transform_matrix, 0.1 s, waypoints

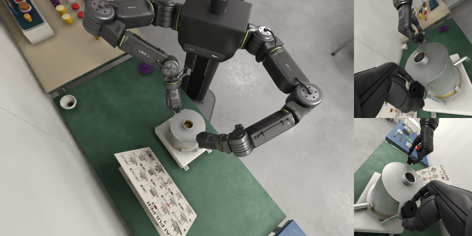R 407 -47 1026, -1 0 -100, 87 50 -1, 23, tips 10 13 105, 13 61 105, 6 37 53, -9 36 47, -19 35 43. L 523 115 1029, 0 0 -100, 9 100 0, 23, tips 13 -16 104, 12 -65 106, 6 -37 53, -9 -36 47, -18 -35 43. Base. Camera 775 11 1844, -36 -4 -93, -30 95 7
right matrix: -0.500 0.866 -0.007 0.407 0.866 0.500 -0.004 -0.047 0.000 -0.008 -1.000 1.026; gripper: 0.023; thumb: 0.010 0.013 0.105; index: 0.013 0.061 0.105; middle: 0.006 0.037 0.053; ring: -0.009 0.036 0.047; little: -0.019 0.035 0.043
left matrix: -0.996 0.088 0.000 0.523 0.088 0.996 0.000 0.115 0.000 0.000 -1.000 1.029; gripper: 0.023; thumb: 0.013 -0.016 0.104; index: 0.012 -0.065 0.106; middle: 0.006 -0.037 0.053; ring: -0.009 -0.036 0.047; little: -0.018 -0.035 0.043
base: 0.000 0.000 0.000

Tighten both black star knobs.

right matrix: -0.947 0.322 0.001 0.407 0.322 0.947 -0.009 -0.047 -0.004 -0.009 -1.000 1.026; gripper: 0.028; thumb: 0.012 0.010 0.105; index: 0.013 0.066 0.105; middle: 0.006 0.036 0.059; ring: -0.009 0.034 0.052; little: -0.018 0.033 0.047
left matrix: -0.808 -0.589 -0.002 0.523 -0.589 0.808 -0.002 0.116 0.003 0.000 -1.000 1.028; gripper: 0.027; thumb: 0.013 -0.012 0.104; index: 0.013 -0.068 0.106; ring: -0.008 -0.035 0.047; little: -0.018 -0.034 0.043
base: 0.000 0.000 -0.001
